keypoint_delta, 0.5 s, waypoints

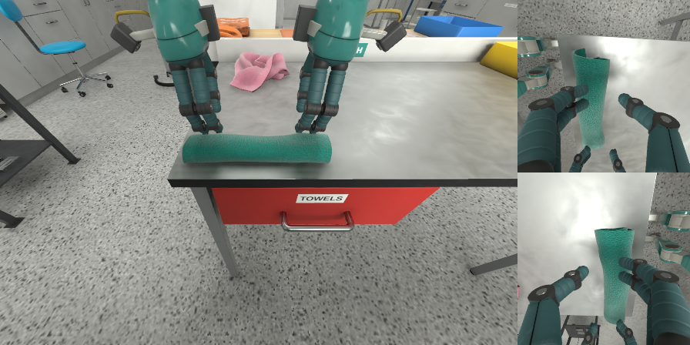R 78 160 277, -10 99 5, 1 6 -100, 42, tips 0 -30 146, 12 29 146, -12 29 146. L -78 160 277, 11 99 5, 0 -5 100, 42, tips 0 30 145, 12 -29 147, -12 -29 147. Base. Head 0 48. Camera 1035, 0 74 67, 100 0 0

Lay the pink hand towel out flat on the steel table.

R500467521499487537500506530t500499500i500501500m500500500 L499468521501487535501505528t500501500i500499500m500499499 B500500500 E500500
